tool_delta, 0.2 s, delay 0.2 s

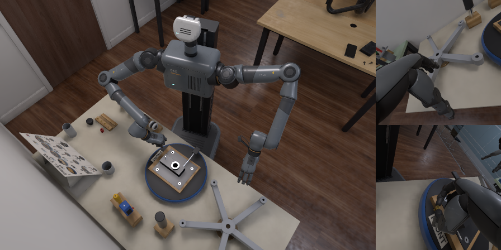R -189 1396 753, 0 100 1, 100 0 0, 1, tips 17 34 107, 25 57 109, 6 44 73, -13 40 65. L 289 1314 536, 0 100 0, 33 -1 94, 96, tips 17 13 122, 29 -106 123, 6 -107 125, -18 -107 121. Base. Camera 1516, -1 84 54, 100 1 0

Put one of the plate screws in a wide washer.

R461581499499500496499t500501500i500499500m500500500r500500500 L500500500
